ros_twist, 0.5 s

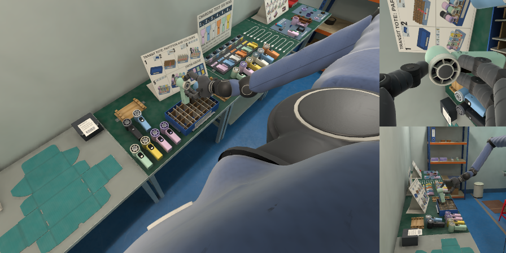R 677 -515 1031, 87 12 -48, -49 6 -87, 41, tips 0 -32 176, 15 32 178, -15 32 178. Base. Camera 108 -56 1720, 43 -35 -83, -64 -77 0

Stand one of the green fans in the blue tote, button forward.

twist: {linear: {x: -0.018, y: -0.091, z: -0.045}, angular: {x: 0.03, y: -0.17, z: 0.01}}
gripper: {position: 0.027}
thumb: {thumb_x: 0.000, thumb_y: 0.000, thumb_z: 0.000}
index: {index_x: 0.000, index_y: 0.000, index_z: 0.000}
middle: {middle_x: 0.000, middle_y: 0.000, middle_z: 0.000}
cmd_vel: {linear: {x: 0.000, y: 0.000}, angular: {z: 0.000}}
